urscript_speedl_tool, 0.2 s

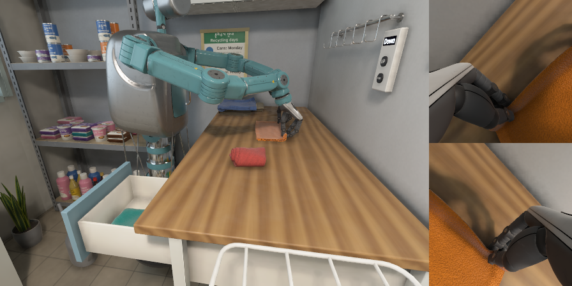R 298 299 880, -23 97 3, 96 24 -16, 0, tips 15 37 125, 23 49 125, 5 50 125. L 336 300 1077, -24 97 5, -94 -24 22, 0, tips 16 -36 125, 23 -51 126, 4 -51 125. Base. Camera 1163, -1 36 93, 100 2 0

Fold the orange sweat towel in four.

speedl(in_tool([0.000, 0.000, 0.000, 0.00, 0.00, 0.00]), a=5) # right
rq_move(219) # right
set_thumb([-0.013, -0.194, 0.060]) # right
set_index([0.015, 0.156, 0.041]) # right
set_middle([-0.001, 0.122, 0.025]) # right
speedl(in_tool([0.000, 0.000, 0.000, 0.00, 0.00, 0.00]), a=5) # left
rq_move(197) # left
set_thumb([-0.016, 0.209, 0.060]) # left
set_index([0.014, -0.175, 0.035]) # left
set_middle([0.000, -0.111, 0.024]) # left
set_base([0.000, 0.000, 0.00])
